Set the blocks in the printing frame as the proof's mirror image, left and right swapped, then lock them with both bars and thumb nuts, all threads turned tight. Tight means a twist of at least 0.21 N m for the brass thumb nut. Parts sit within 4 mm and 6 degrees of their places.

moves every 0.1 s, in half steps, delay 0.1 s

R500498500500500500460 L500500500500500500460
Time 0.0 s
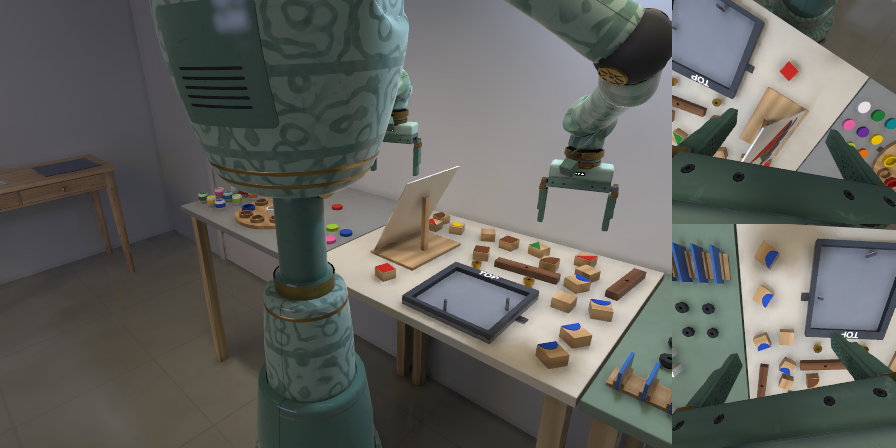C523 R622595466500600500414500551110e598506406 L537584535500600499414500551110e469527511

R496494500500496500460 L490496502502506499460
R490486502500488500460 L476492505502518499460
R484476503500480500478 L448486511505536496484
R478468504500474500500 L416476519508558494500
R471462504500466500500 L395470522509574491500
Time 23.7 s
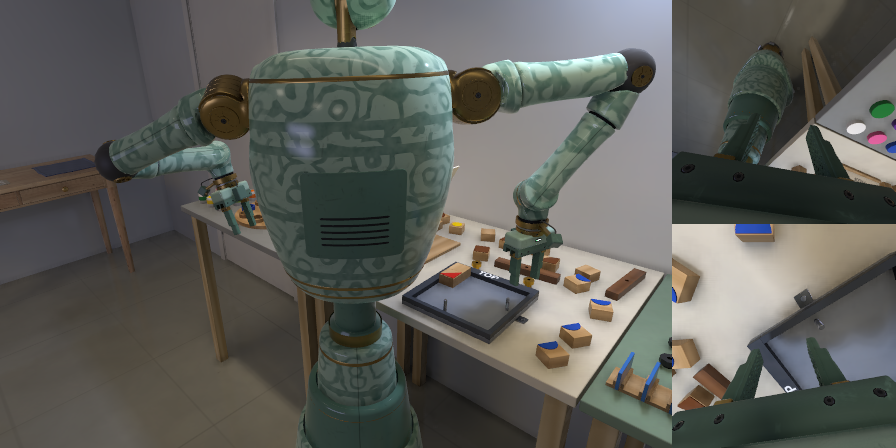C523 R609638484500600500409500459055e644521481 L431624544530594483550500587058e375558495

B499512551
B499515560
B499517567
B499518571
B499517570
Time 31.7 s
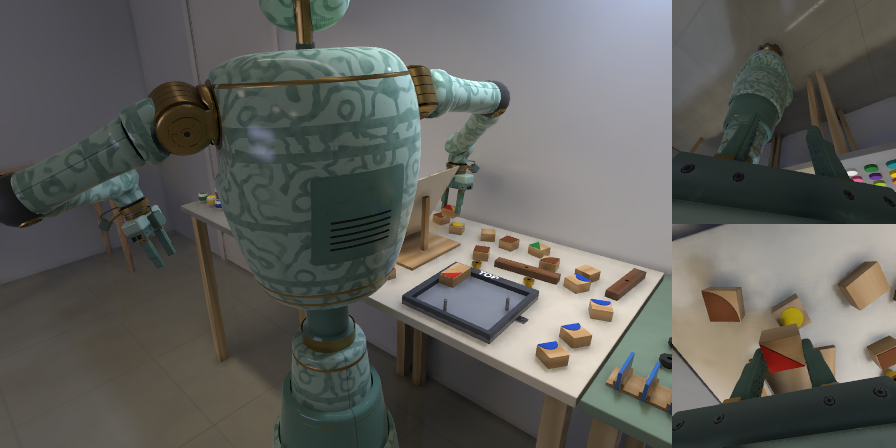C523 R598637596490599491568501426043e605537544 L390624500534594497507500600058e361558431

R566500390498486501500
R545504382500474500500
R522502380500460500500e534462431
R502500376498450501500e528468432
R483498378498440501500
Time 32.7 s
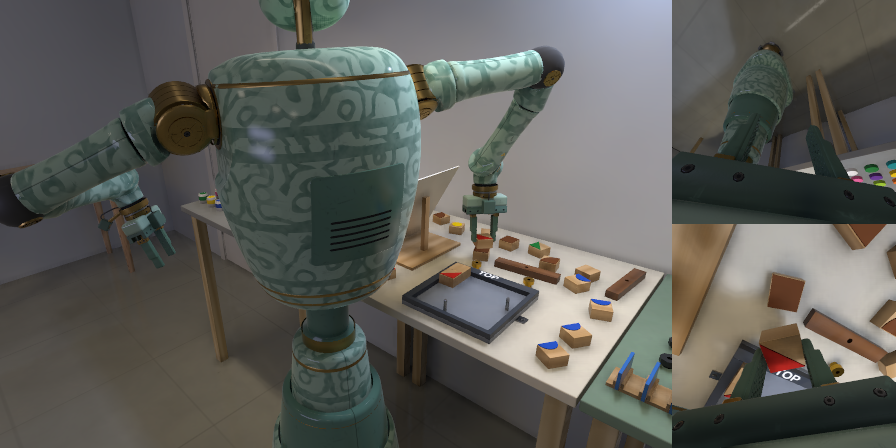C523 R598637532503599486599499514043e617518513 L390624500534594497507500600058e361558431

R452506395498420501500e500502496
R455510402500424500500e496508526
R465510428501442502500e493516538
R477510455501464502500e494518536
R490506478500482500500
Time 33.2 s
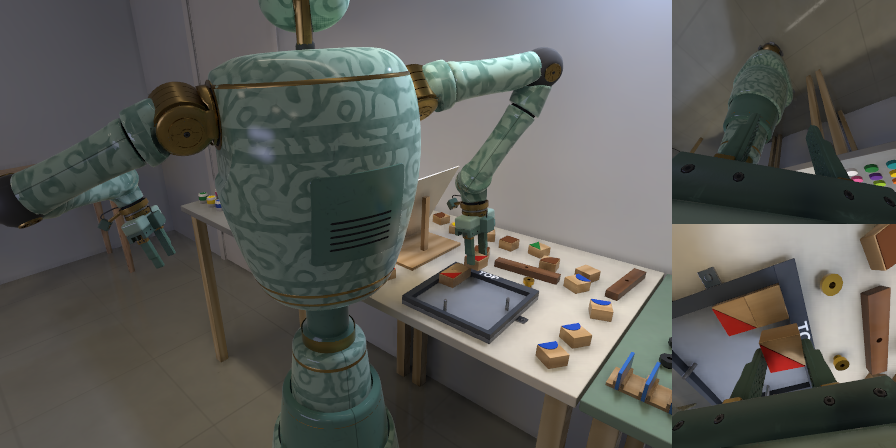C523 R588639509509599490574500567043e617521517 L390624500534594497507500600058e361558431

hold
hold
hold
hold
R502520504
R503538507e491536542
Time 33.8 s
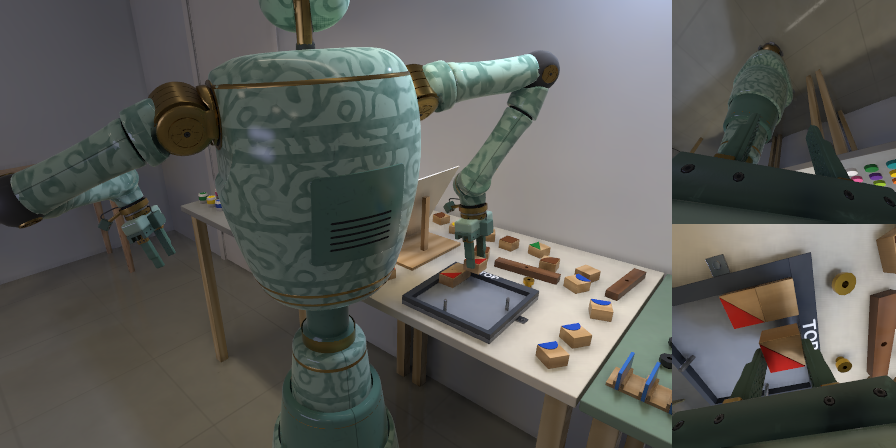C523 R588640508510599490573500569043e617521518 L390624500534594498507500600058e361558431

R503542505e489538547
R501536502500502500500e487534539
R501524506e490526527
R501514511e494514516
R500508509e498506510
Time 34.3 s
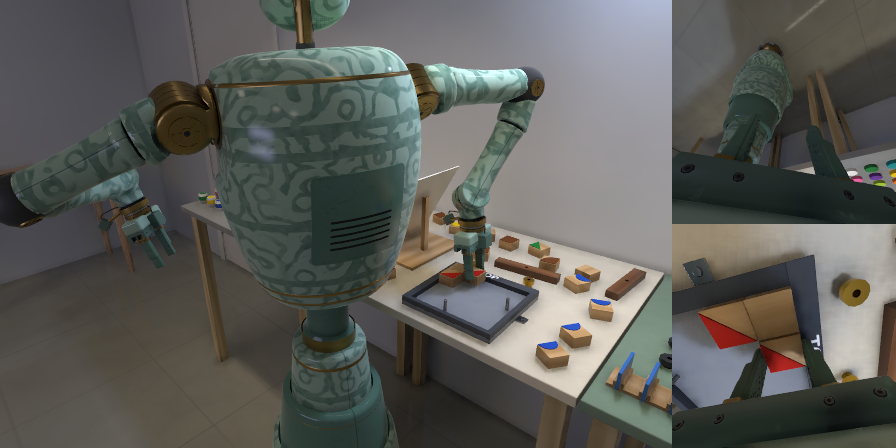C523 R588649510510599490573500568043e614531529 L390624500534594498508500600058e361558431

R500506509503500501512e498504505
Re499502503
hold
R501502502500500500500
R500496500
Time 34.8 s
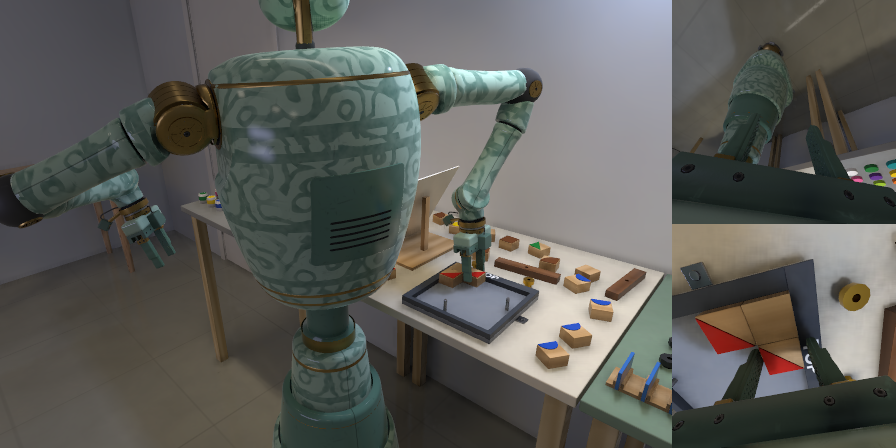C523 R588650511509599490573500568055e613531530 L390624500534594498507500600058e361558431

R499472498
R499446498500502500503e509448472
R495454504499512498500e505456482
R490476518497526499500
R491484542495548498500
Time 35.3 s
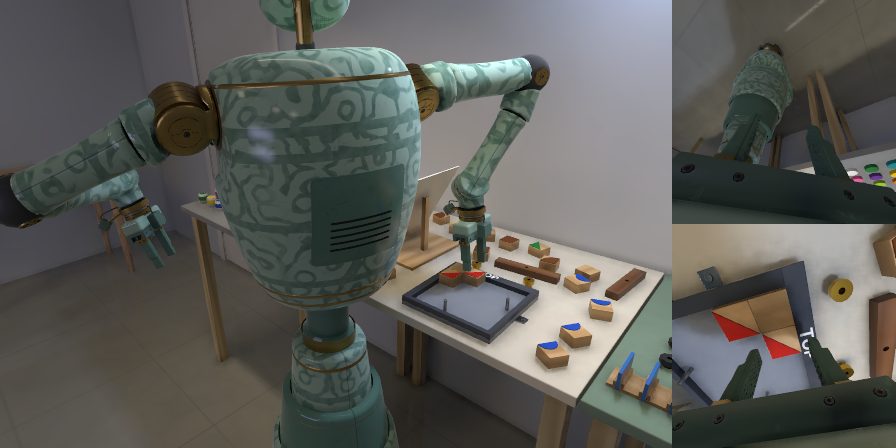C523 R587641512509599489579500561058e615523525 L390624500534594498507500600058e361558431

R495480562495566498500
R508478571497576499500
R525478579499580498500e501474484
R538480584500582500500e501478484
R549482588503582501500e501482488
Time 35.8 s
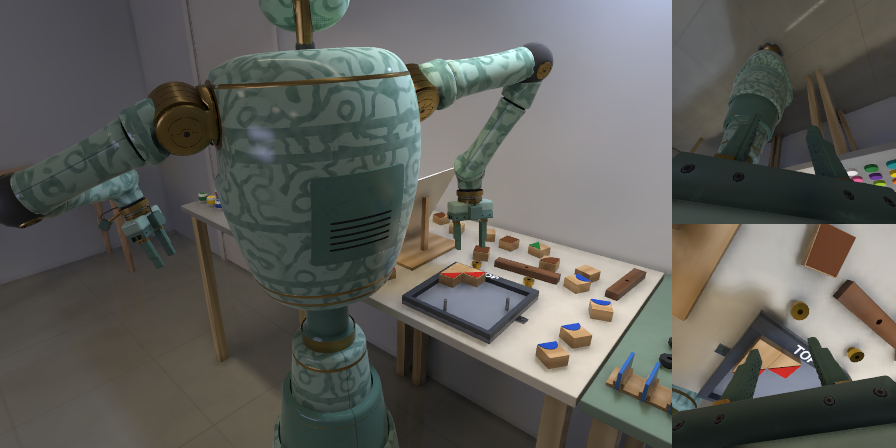C523 R591636532499599483600500495058e615516522 L390625500534594498507500600058e361558431

R559484590506582499500e501492493
R561486589507580497500e501500497
R562492588508580494500e500510504
R562496588508580494500
R559502585509580491500
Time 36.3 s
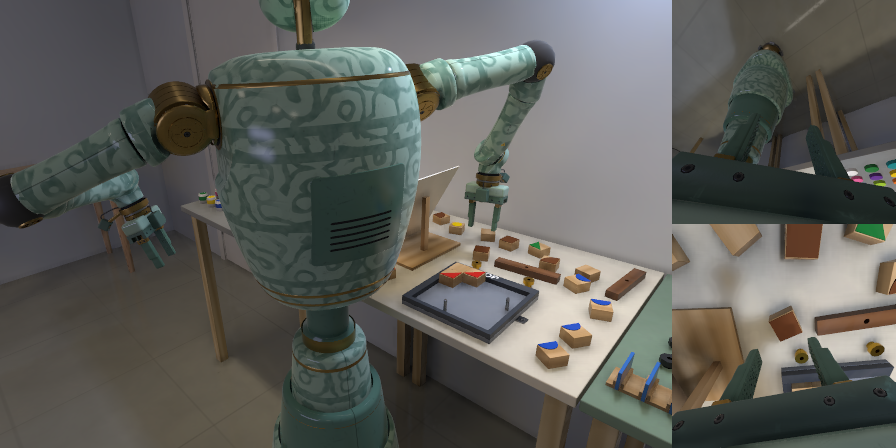C523 R606633555493599492573500432058e615516522 L390625500534594497507500600058e361558431

R555508582509580487500
R548518577508580483500
R540528572504580480500
R528542566502576479500
R520552557501572478500
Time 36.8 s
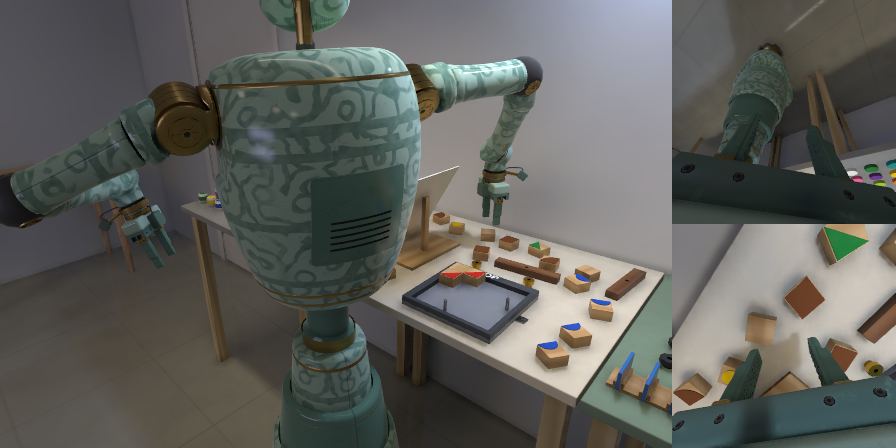C523 R619637576503600500506500400058e613524530 L390624500534594498507500600058e361558431

R509546540499554483500
R502534523499534487500
R498520510499516494500
hold
hold
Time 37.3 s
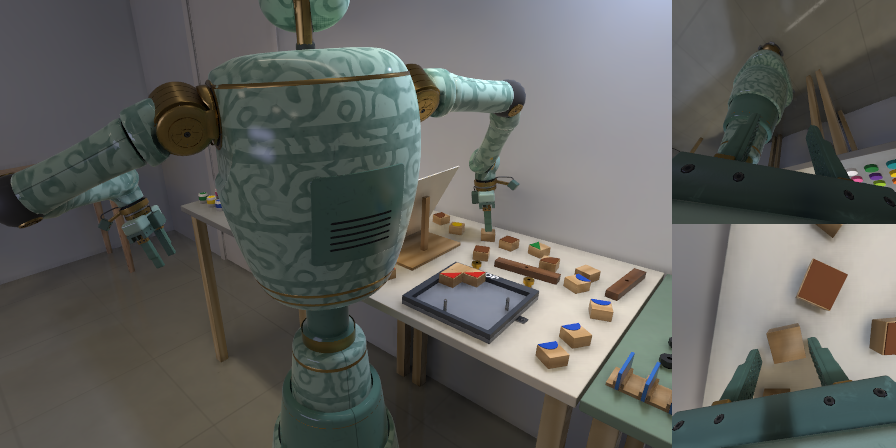C523 R621647585513599496470500405058e608538539 L390624500534594497507500600058e361558431

hold
R500518496499500498500
R499534494
R498532496
R500520500502500499478
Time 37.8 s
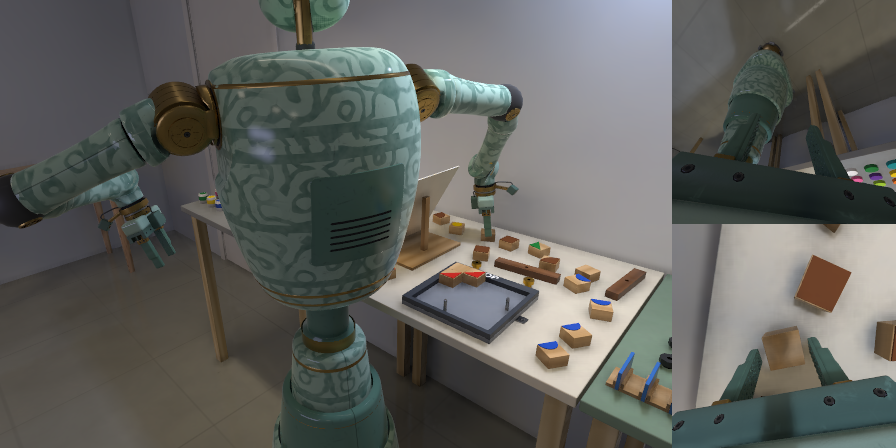C523 R621652584514599495470500405058e606542540 L390624500534594497507500600058e361558431

hold
hold
hold
hold
R500490500
R500478500500500500490
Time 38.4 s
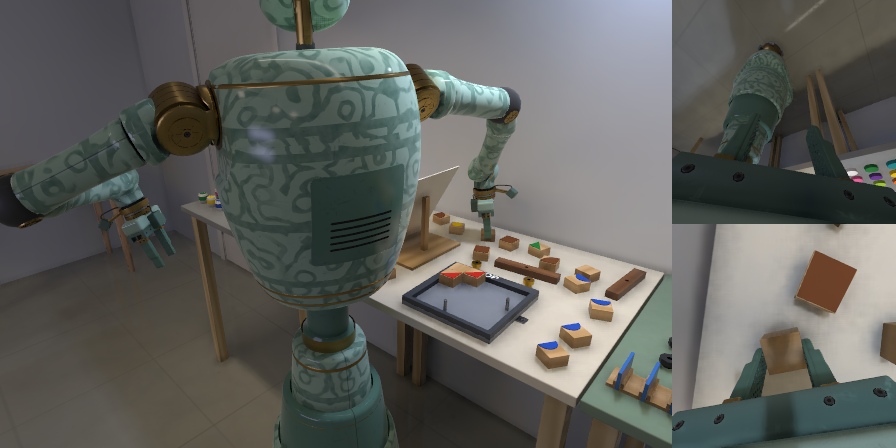C523 R621653584514599496470500405043e606543541 L390624500534594497507500600058e361558431

R500456500
R500440496
R498446486500502500500
R492464468499504498500
R483478433498506496500
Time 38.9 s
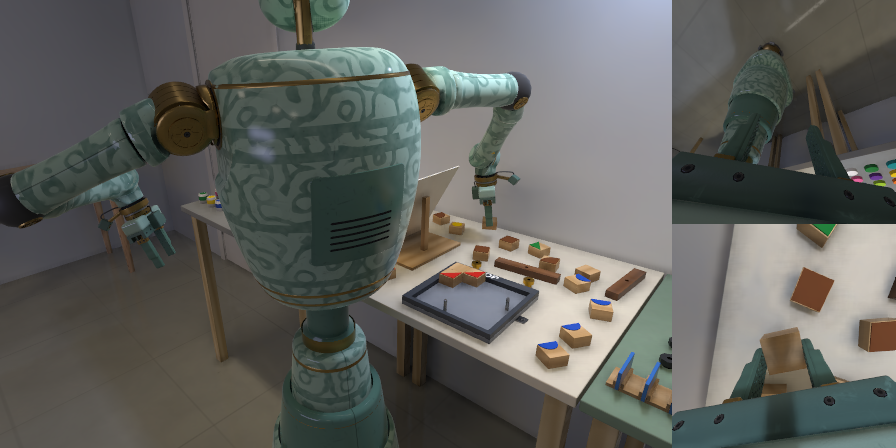C523 R620640581515599496469501405043e610531535 L390624500534594497507500600058e361558431

R473486402497510495500
R463492387497514495500
R456498381497516497500e510462469
R453500383497516497500
R451500384499518498500
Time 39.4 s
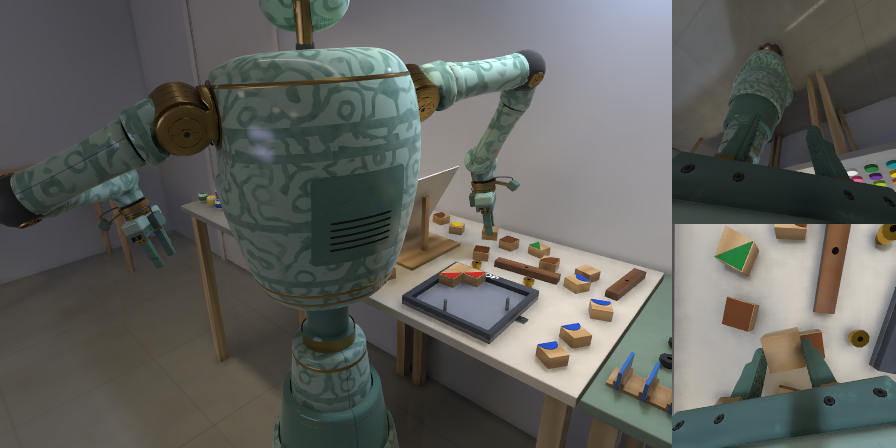C523 R611638554518598493459501409043e613521528 L390625500534594497507500600058e361558431

R452500381500522500500
R452500381499524503500
R456500381500526504500
R464500382502526504500e508504474
R474502386504526505500
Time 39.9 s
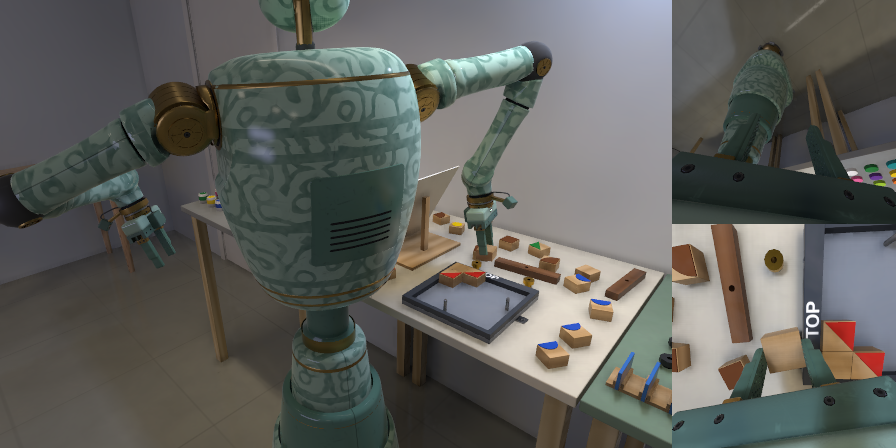C523 R599638522515598489440500420043e614516524 L390624500534594497507500600058e361558431

R483504396504524505500e505512487
R491504423502518504500e501512502
R496504453502510504500e500510504
R499502478501504502500e499506507
R501500493500502500500
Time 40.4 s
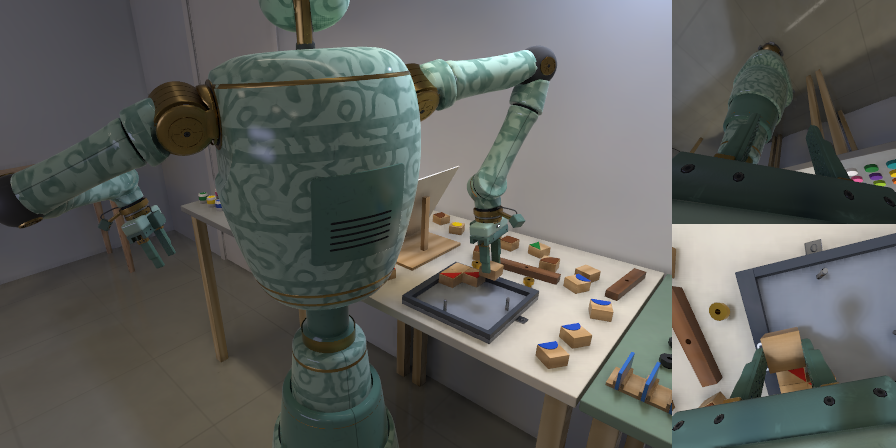C523 R595639501510599490428500430043e616519521 L390624500534594497507500600058e361558431

hold
hold
R500516504500502500500
R498532505e494538529
R498536505500502500500e490544535
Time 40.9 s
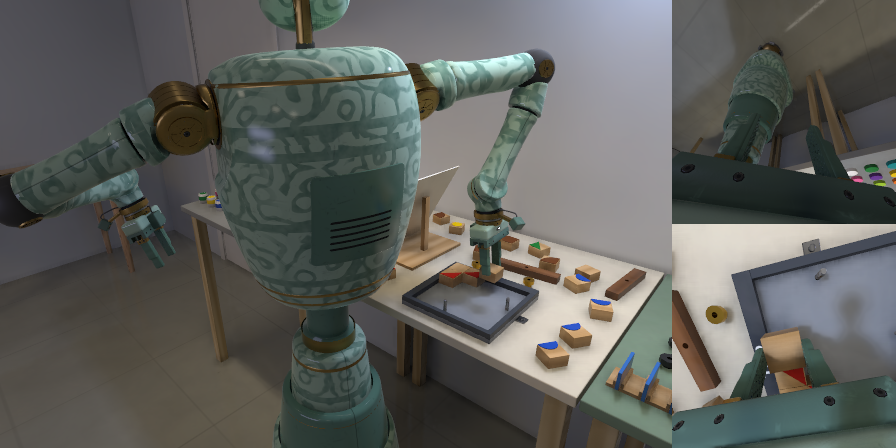C523 R595643501510599490427500431043e615523524 L390624500534594498507500600058e361558431

R499534503e490540531
R501526506
R501516511
R500508509
R501504506502500499512
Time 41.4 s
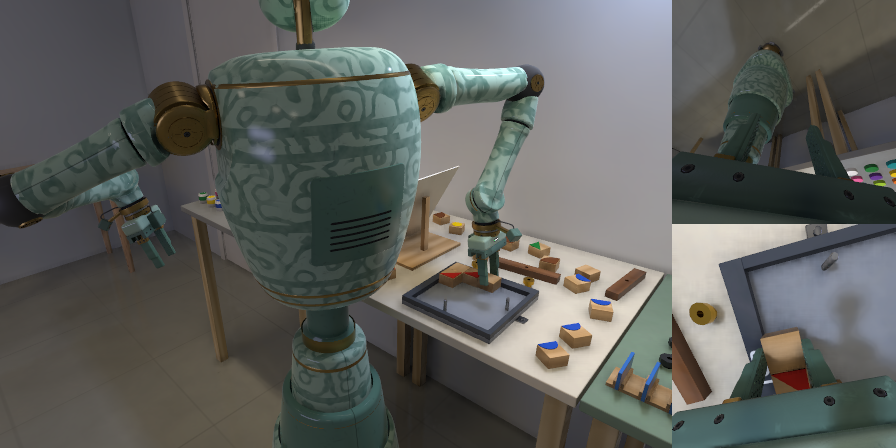C523 R595649502510599489427500432043e614529529 L390624500534594498508500600058e361558431

R501502506
hold
hold
R499494498
R499468498
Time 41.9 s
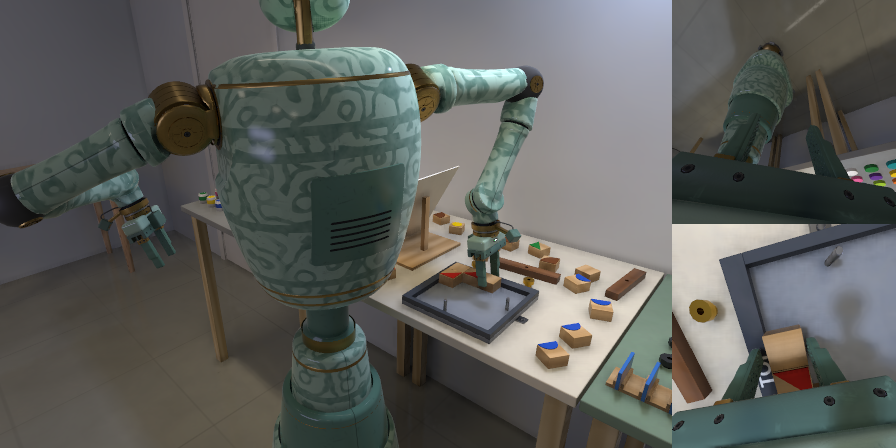C523 R595649503510599490427501432055e614529529 L390624500534594498507500600058e361558431

R500448500500500500503
R496460515
R491482537500496500500
R488492574500492500500
R488494604500490500500
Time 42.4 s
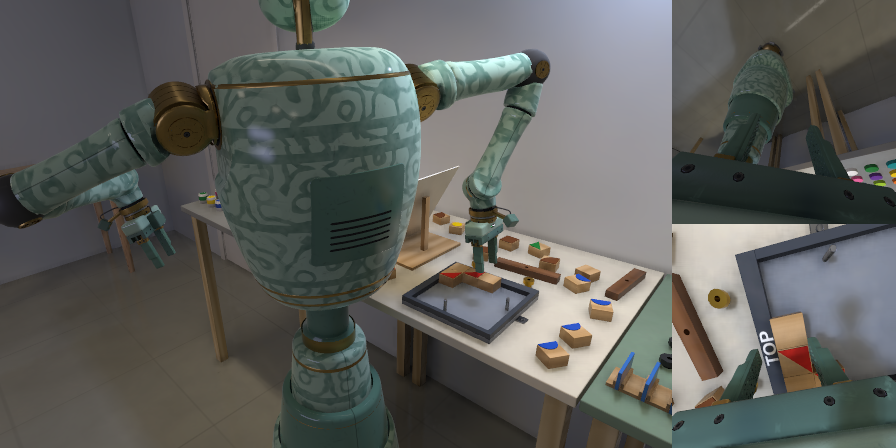C523 R594641509511599490428501430058e614520525 L390624500534594498507500600058e361558431

R498490620501490502500
R507486625502490504500
R517484622504488505500
R527484622505488506500
R535484620507488510500
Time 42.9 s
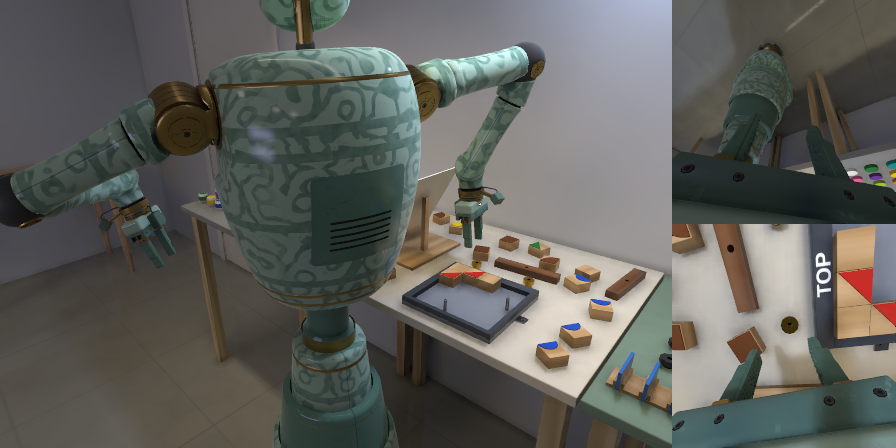C523 R596637545508599493436500423058e612516529 L390624500534594498507500600058e361558431

R542484620508488512500
R542488620511486515500
R535496618513486518500
R520506621514488522500
R504516619515488524500
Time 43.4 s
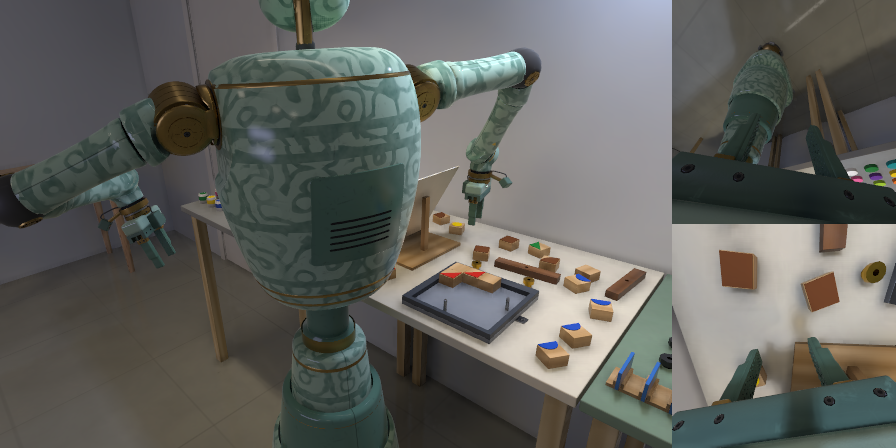C523 R606636578493600504446499416058e612523533 L390624500534594498507500600058e361558431

R482532609515490524500
R466544593514492522500
R466544564511494515500
R475536536506496508500
R486522513503498503500
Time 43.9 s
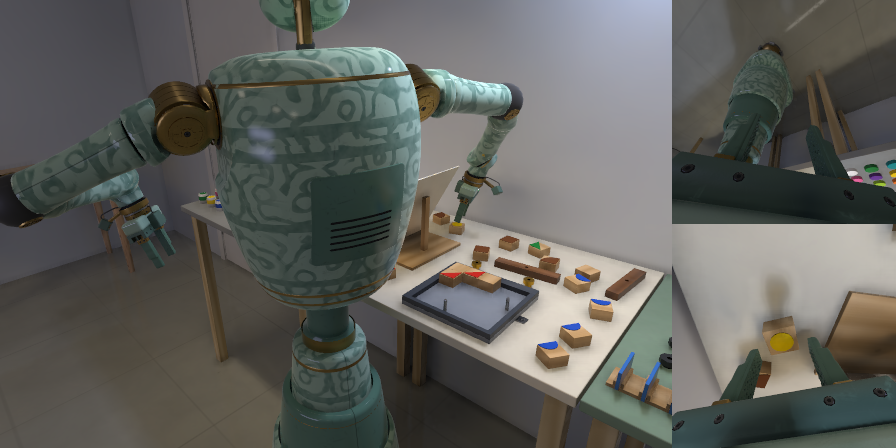C523 R600645600476596513452500412058e606542541 L390624500534594497507500600058e361558431

hold
hold
hold
R500518500500502500500
R498534501
